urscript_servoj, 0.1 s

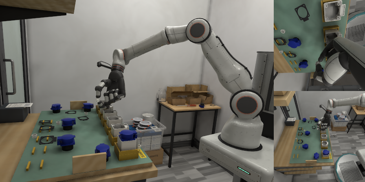R joints 56 32 83 10 95 49, 573 -367 161, 75 62 -25, -28 -4 -96, 3, tips 24 49 154, 26 82 157, 9 64 89, -14 60 80, -31 59 72. Torso joints 471. Base. Camera 835 445 380, -48 -85 -19, -87 48 5
servoj([0.9687, 0.5510, 1.4403, 0.1793, 1.6572, 0.8606])
rq_move(249)
set_thumb([0.024, 0.049, 0.154])
set_index([0.026, 0.082, 0.157])
set_middle([0.009, 0.064, 0.089])
set_ring([-0.014, 0.060, 0.080])
set_little([-0.031, 0.059, 0.072])
set_torso([0.471])
set_base([0.000, 0.000, 0.0000])

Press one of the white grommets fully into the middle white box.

servoj([1.0566, 0.5511, 1.4997, 0.2035, 1.7980, 1.0424])
rq_move(255)
set_thumb([0.025, 0.055, 0.152])
set_index([0.027, 0.076, 0.154])
set_ring([-0.014, 0.060, 0.079])
set_little([-0.030, 0.059, 0.073])
